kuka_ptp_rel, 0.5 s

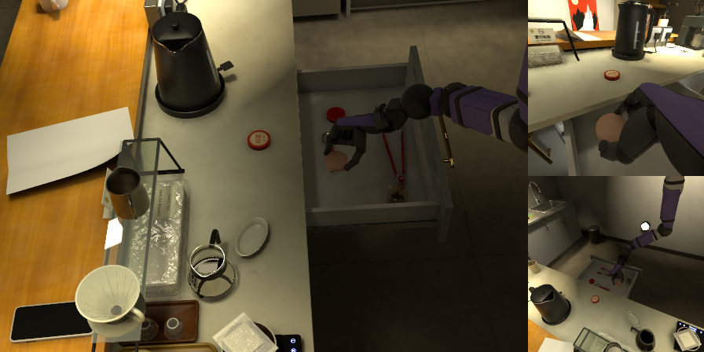R joints -24 -11 79 -46 -27 28, 184 320 158, -39 41 -83, 71 70 1, 26, tips 16 14 122, 14 77 123, 7 33 70, -8 28 64, -17 31 57. Torso joints 508. Base. Camera -870 399 1403, 63 6 -78, -1 -100 -8

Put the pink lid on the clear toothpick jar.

PTP_REL {A1 25.83, A2 9.65, A3 -22.17, A4 -20.06, A5 -9.11, A6 -22.40}
GRIP(11.3)
